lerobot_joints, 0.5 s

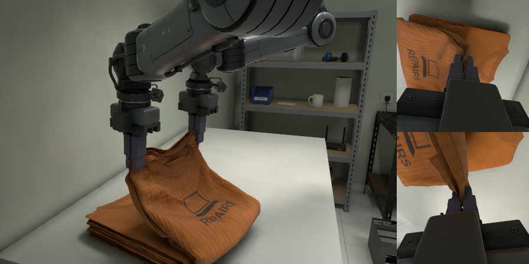R joints -17 22 -49 110 8 -81 -38, 199 -79 221, 5 0 -100, 99 -11 5, 8. L joints -27 17 -27 112 -2 -78 118, 225 149 221, 5 0 -100, 99 -11 5, 8. Torso joints 780. Base. Camera -181 644 459, 44 -86 -26, -89 -46 1
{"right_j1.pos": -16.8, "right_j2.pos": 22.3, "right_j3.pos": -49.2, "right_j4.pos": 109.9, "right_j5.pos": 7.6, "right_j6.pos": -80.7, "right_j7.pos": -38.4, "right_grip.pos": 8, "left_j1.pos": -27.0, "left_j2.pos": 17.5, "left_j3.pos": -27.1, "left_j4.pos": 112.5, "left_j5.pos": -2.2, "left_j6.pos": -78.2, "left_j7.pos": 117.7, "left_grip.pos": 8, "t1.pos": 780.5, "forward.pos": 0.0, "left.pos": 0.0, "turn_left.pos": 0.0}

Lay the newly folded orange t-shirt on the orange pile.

{"right_j1.pos": -19.4, "right_j2.pos": 11.9, "right_j3.pos": -35.4, "right_j4.pos": 105.6, "right_j5.pos": 0.6, "right_j6.pos": -85.0, "right_j7.pos": -47.1, "right_grip.pos": 6, "left_j1.pos": -22.9, "left_j2.pos": 9.3, "left_j3.pos": -21.0, "left_j4.pos": 107.1, "left_j5.pos": -6.1, "left_j6.pos": -84.8, "left_j7.pos": 112.6, "left_grip.pos": 5, "t1.pos": 780.5, "forward.pos": 0.2, "left.pos": 0.0, "turn_left.pos": 0.0}
